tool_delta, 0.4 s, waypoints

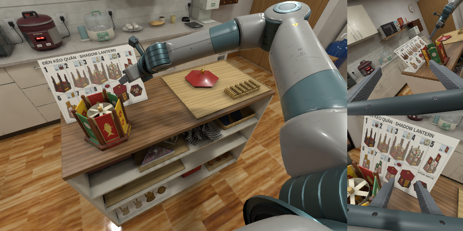R -197 371 604, -60 61 53, 66 0 75, 56. L -610 288 63, 24 7 97, 92 31 -25, 128. Base. Head -28 45. Camera 580, 0 70 71, 100 0 0

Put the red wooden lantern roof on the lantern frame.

R455676487469501523500 L500500500 B500500500
